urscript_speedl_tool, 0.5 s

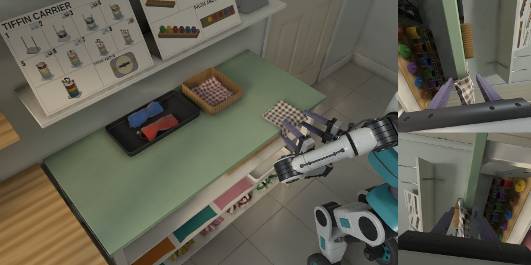R 502 1165 1159, -75 0 66, 0 100 0, 61. L 393 1171 1093, -51 0 86, 0 -100 0, 70. Base. Camera 1942, 0 74 67, 100 0 0

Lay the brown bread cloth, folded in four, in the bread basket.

speedl(in_tool([0.000, -0.001, 0.001, 0.00, 0.00, 0.00]), a=5) # right
rq_move(155) # right
speedl(in_tool([-0.001, 0.011, -0.001, 0.00, 0.00, 0.00]), a=5) # left
rq_move(116) # left
set_base([0.000, 0.000, 0.000])
